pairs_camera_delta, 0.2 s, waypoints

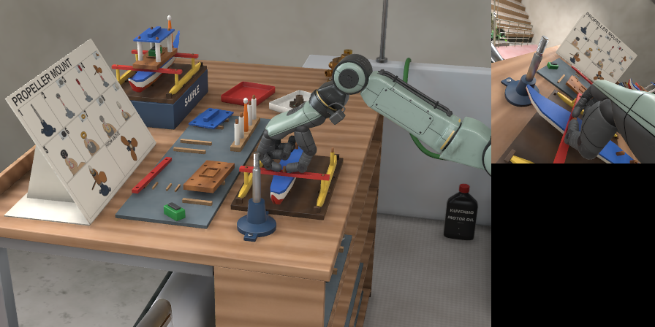R 82 20 1712, -4 90 43, -97 -14 21, 0, tips 22 43 127, 24 70 129, 8 52 85, -13 49 76. Base. Camera 804, -1 -91 -42

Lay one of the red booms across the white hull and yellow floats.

position x=-1 y=-2 z=-1 rotation rx=+0.1 ry=+0.2 rz=-0.3 grip=+10 thumb thumb_x=+0 thumb_y=-9 thumb_z=+3 index index_x=-1 index_y=+8 index_z=+2 middle middle_x=+0 middle_y=+0 middle_z=+2 ring ring_x=+0 ring_y=+0 ring_z=+3 | base forward=+0 left=+0 turn_left=+0.0
